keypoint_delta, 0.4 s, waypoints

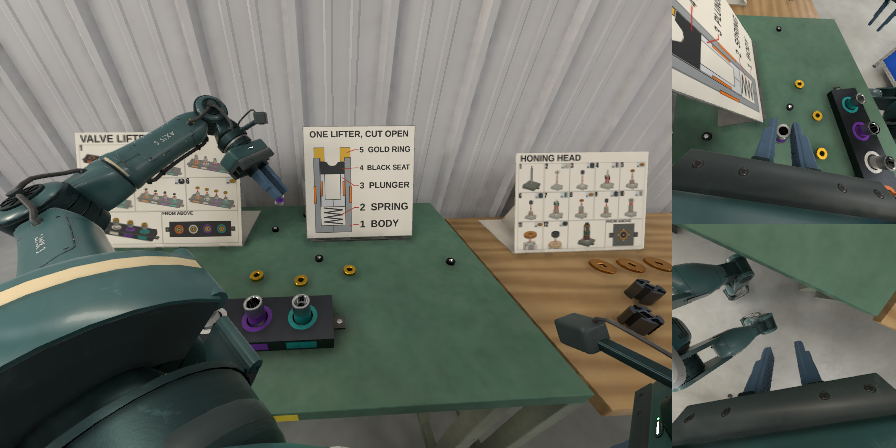R 248 318 38, -1 100 1, 78 0 62, 30. L -134 221 480, 64 74 -21, -32 0 -95, 19. Base. Head 42 33. Camera 383, 0 55 84, 100 0 0

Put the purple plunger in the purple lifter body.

R500500500 L486540359522473493514473456 B500500500
